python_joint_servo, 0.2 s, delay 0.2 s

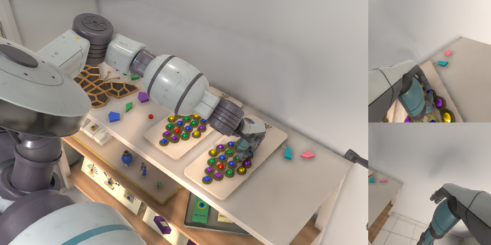R joints -22 112 44 113 73 -52 51, 719 -381 264, 0 0 -100, 100 0 0, 119, tips 21 -14 152, 30 130 154, 6 130 155. L joints 109 36 -105 103 40 -70 91, 767 76 23, -1 0 -100, -99 -15 0, 4, tips 24 -39 134, 27 -71 136, 9 -56 79. Torso joints 447. Base. Camera 2 -543 1083, 45 56 -69, 77 -64 -1
right.servo_j([-0.385, 1.963, 0.775, 1.975, 1.270, -0.902, 0.889])
right.gripper.move(0.119)
right.move_thumb(0.021, -0.014, 0.152)
right.move_index(0.030, 0.130, 0.154)
right.move_middle(0.006, 0.130, 0.155)
left.servo_j([1.896, 0.621, -1.831, 1.799, 0.702, -1.213, 1.594])
left.gripper.move(0.004)
left.move_thumb(0.024, -0.039, 0.134)
left.move_index(0.027, -0.071, 0.136)
left.move_middle(0.009, -0.056, 0.079)
torso.move(0.447)
base.move(0.000, 0.000, 0.000)

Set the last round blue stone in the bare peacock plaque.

right.servo_j([-0.389, 1.966, 0.774, 1.970, 1.271, -0.898, 0.888])
left.servo_j([1.885, 0.613, -1.847, 1.783, 0.689, -1.196, 1.606])
left.gripper.move(0.000)
left.move_thumb(0.025, -0.050, 0.129)
left.move_index(0.029, -0.061, 0.131)
left.move_middle(0.009, -0.055, 0.079)
